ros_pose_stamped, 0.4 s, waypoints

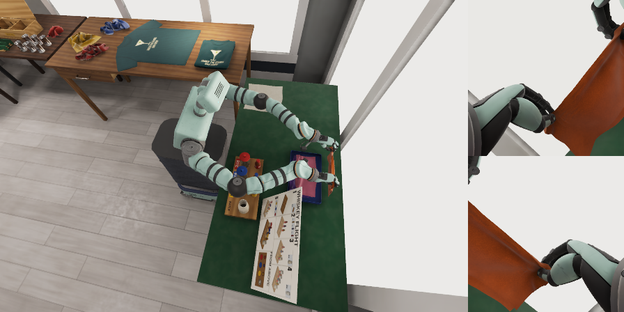R 837 -247 153, 55 -6 -84, 83 -8 55, 0, tips 13 38 102, 18 48 105, 4 46 104. L 839 -54 153, 55 -6 -84, -83 9 -55, 0, tips 13 -34 102, 18 -46 104, 4 -47 104. Base. Camera 510 -693 1129, -15 46 -87, 98 20 -6
right_pose: {position: {x: 0.8372, y: -0.2469, z: 0.1534}, orientation: {x: 0.710, y: 0.643, z: 0.191, w: 0.213}}
right_gripper: {position: 0.0000}
right_thumb: {thumb_x: 0.0133, thumb_y: 0.0376, thumb_z: 0.1024}
right_index: {index_x: 0.0181, index_y: 0.0481, index_z: 0.1046}
right_middle: {middle_x: 0.0039, middle_y: 0.0461, middle_z: 0.1042}
left_pose: {position: {x: 0.8390, y: -0.0537, z: 0.1530}, orientation: {x: -0.642, y: 0.711, z: -0.212, w: 0.192}}
left_gripper: {position: 0.0000}
left_thumb: {thumb_x: 0.0135, thumb_y: -0.0344, thumb_z: 0.1024}
left_index: {index_x: 0.0177, index_y: -0.0463, index_z: 0.1042}
left_middle: {middle_x: 0.0037, middle_y: -0.0467, middle_z: 0.1040}
base: {forward: 0.0000, left: 0.0000, turn_left: 0.000}

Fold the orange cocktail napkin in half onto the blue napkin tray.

right_pose: {position: {x: 0.8392, y: -0.2474, z: 0.1384}, orientation: {x: 0.710, y: 0.643, z: 0.191, w: 0.213}}
right_thumb: {thumb_x: 0.0142, thumb_y: 0.0470, thumb_z: 0.0983}
right_index: {index_x: 0.0173, index_y: 0.0392, index_z: 0.1013}
right_middle: {middle_x: 0.0036, middle_y: 0.0435, middle_z: 0.1029}
left_pose: {position: {x: 0.8397, y: -0.0530, z: 0.1389}, orientation: {x: -0.642, y: 0.711, z: -0.212, w: 0.192}}
left_thumb: {thumb_x: 0.0141, thumb_y: -0.0434, thumb_z: 0.0991}
left_index: {index_x: 0.0173, index_y: -0.0393, index_z: 0.1018}
left_middle: {middle_x: 0.0038, middle_y: -0.0443, middle_z: 0.1030}
base: {forward: 0.0000, left: 0.0001, turn_left: 0.000}
